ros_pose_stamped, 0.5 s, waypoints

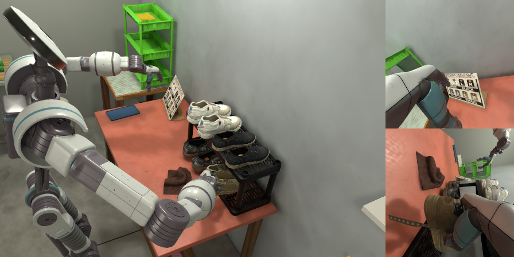R 714 -239 143, 72 -2 -69, 3 100 0, 44, tips 21 32 152, 30 98 155, 7 95 154. L 698 559 307, 16 9 -98, -84 -50 -18, 98, tips 21 1 153, 30 -117 155, 6 -117 155. Base. Camera -20 -1189 1399, 40 69 -61, 88 -46 7
right_pose: {position: {x: 0.7145, y: -0.2390, z: 0.1431}, orientation: {x: 0.015, y: 0.919, z: -0.005, w: 0.393}}
right_gripper: {position: 0.0440}
right_thumb: {thumb_x: 0.0214, thumb_y: 0.0321, thumb_z: 0.1523}
right_index: {index_x: 0.0297, index_y: 0.0981, index_z: 0.1549}
right_middle: {middle_x: 0.0067, middle_y: 0.0949, middle_z: 0.1541}
left_pose: {position: {x: 0.6983, y: 0.5591, z: 0.3068}, orientation: {x: -0.866, y: 0.492, z: -0.047, w: 0.079}}
left_gripper: {position: 0.0979}
left_thumb: {thumb_x: 0.0211, thumb_y: 0.0012, thumb_z: 0.1532}
left_index: {index_x: 0.0296, index_y: -0.1169, index_z: 0.1549}
left_middle: {middle_x: 0.0057, middle_y: -0.1172, middle_z: 0.1548}
base: {forward: 0.0000, left: 0.0000, turn_left: 0.000}

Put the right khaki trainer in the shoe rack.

right_pose: {position: {x: 0.7561, y: -0.2431, z: 0.1230}, orientation: {x: 0.002, y: 0.901, z: -0.002, w: 0.435}}
right_gripper: {position: 0.0292}
right_thumb: {thumb_x: 0.0194, thumb_y: 0.0613, thumb_z: 0.1423}
right_index: {index_x: 0.0295, index_y: 0.0878, index_z: 0.1536}
right_middle: {middle_x: 0.0071, middle_y: 0.0730, middle_z: 0.1465}
left_pose: {position: {x: 0.6985, y: 0.5594, z: 0.3071}, orientation: {x: -0.866, y: 0.491, z: -0.047, w: 0.078}}
left_gripper: {position: 0.0974}
left_thumb: {thumb_x: 0.0212, thumb_y: 0.0005, thumb_z: 0.1532}
left_index: {index_x: 0.0296, index_y: -0.1163, index_z: 0.1549}
left_middle: {middle_x: 0.0057, middle_y: -0.1174, middle_z: 0.1548}
base: {forward: 0.0002, left: -0.0004, turn_left: -0.001}
